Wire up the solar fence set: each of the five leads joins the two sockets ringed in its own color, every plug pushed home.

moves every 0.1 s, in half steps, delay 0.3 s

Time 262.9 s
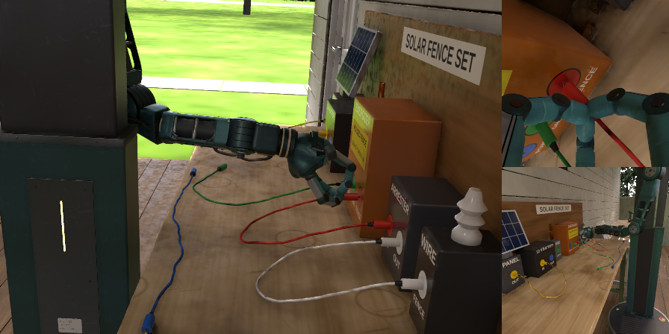C518 R553597504568573501427568500000t500496632i510505637m491505638e440561529

Rt500511493
hold
hold
R512500500500500500500
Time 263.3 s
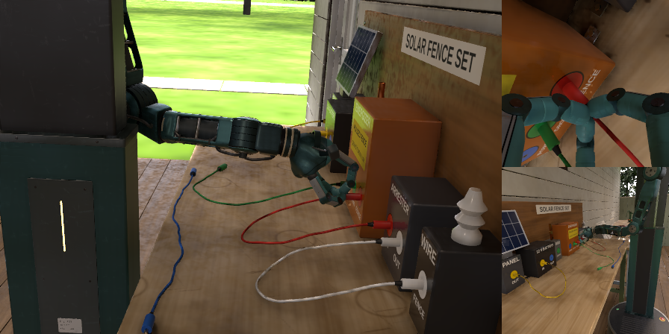C518 R554597504568573501427568500001t500496632i510506637m491505637e442560528

R504500500t500510493
R502502500t500506496i484491485m518490484
Rt500497501i495497494m506497493
Rt500490504i503502499m497502498
Rt500490504i504502500m495503499
Rt500491504i504503500m495503500
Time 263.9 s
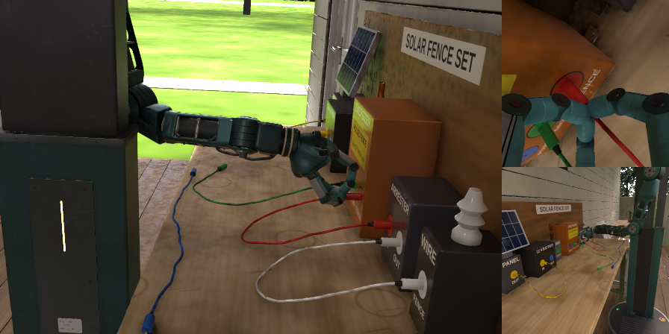C518 R554597504568573501427568500001t500495632i510505637m491505638e440560529

R500502500500502502500t500493504
R502502500t500494503i501501500m499501500
R500500500500500500500t500495501i502501500m498501500
R496498500t500491500i506504500m494504500
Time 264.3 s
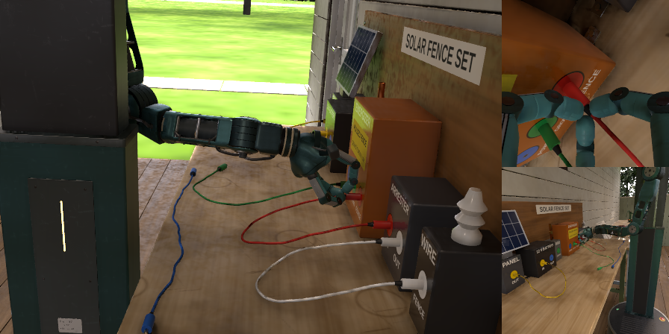C518 R554597505568573501427568500011t500488634i513507636m488507636e441560529

R492496500t500494499
R488488502t500497499
R484478502500498500500
R470462503
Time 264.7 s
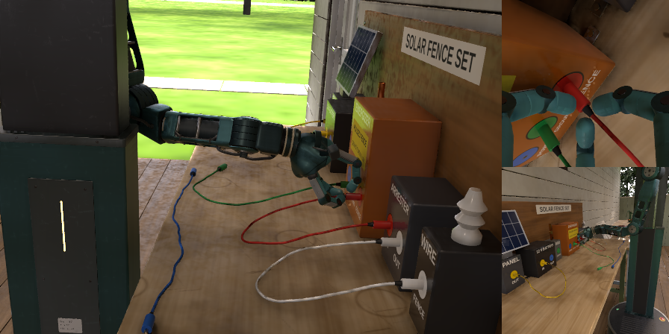C518 R554597504568573500427568500021t500480637i515509636m485509636e440560529

R458450509500496500500
R443452533502486498500
R437462559502474498500
R436478575502466498500
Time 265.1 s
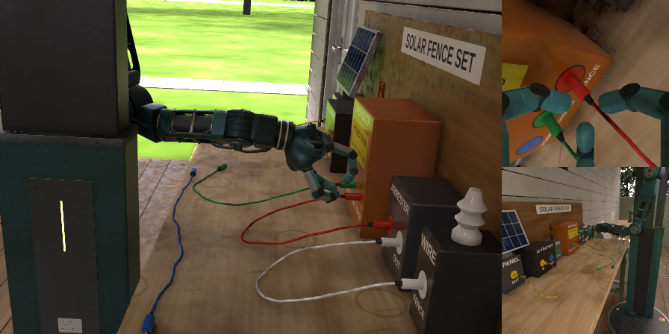C518 R550592505568573501427568499030t500476636i520511636m480511636e437561530

R442490581502462496500
R444498579504460496500
R444502577502460498500
R444504575502460498500
